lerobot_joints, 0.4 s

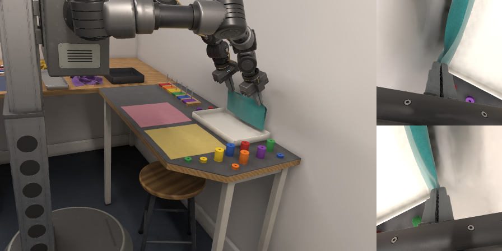R joints 96 13 -123 66 -43 -6 51, 755 -161 150, 52 6 -85, 85 10 52, 2. L joints 93 -9 -120 49 -57 -7 70, 735 22 149, 52 5 -85, -85 -9 -52, 2. Torso joints 737. Base. Camera -95 -1162 563, 43 81 -40, 90 -43 10
{"right_j1.pos": 96.3, "right_j2.pos": 12.7, "right_j3.pos": -122.6, "right_j4.pos": 65.7, "right_j5.pos": -43.4, "right_j6.pos": -6.4, "right_j7.pos": 51.1, "right_grip.pos": 2, "left_j1.pos": 93.4, "left_j2.pos": -9.4, "left_j3.pos": -120.3, "left_j4.pos": 49.4, "left_j5.pos": -56.5, "left_j6.pos": -7.1, "left_j7.pos": 70.0, "left_grip.pos": 2, "t1.pos": 736.9, "forward.pos": 0.0, "left.pos": 0.0, "turn_left.pos": 0.0}

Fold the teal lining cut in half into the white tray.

{"right_j1.pos": 96.0, "right_j2.pos": 12.6, "right_j3.pos": -122.5, "right_j4.pos": 64.9, "right_j5.pos": -42.9, "right_j6.pos": -6.4, "right_j7.pos": 50.5, "right_grip.pos": 0, "left_j1.pos": 92.7, "left_j2.pos": -9.5, "left_j3.pos": -119.8, "left_j4.pos": 48.2, "left_j5.pos": -56.2, "left_j6.pos": -7.9, "left_j7.pos": 69.0, "left_grip.pos": 0, "t1.pos": 735.8, "forward.pos": 0.0, "left.pos": 0.0, "turn_left.pos": 0.0}
